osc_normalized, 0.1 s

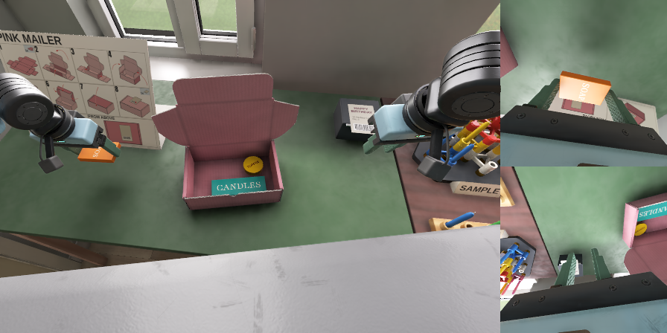R 414 -284 231, 27 -1 -96, 2 100 0, 30. L 546 331 125, 23 -3 -97, 16 99 1, 85. Base. Head -6 58. Camera 159 -7 606, 53 -6 -85, -10 -99 0

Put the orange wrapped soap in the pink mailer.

[0.000, 0.000, 0.000, 0.000, 0.000, 0.000, 0.46, -0.032, -0.167, 0.006, 0.000, 0.000, 0.000, -0.49, 0.000, 0.000, 0.000, 0.000, 0.000]
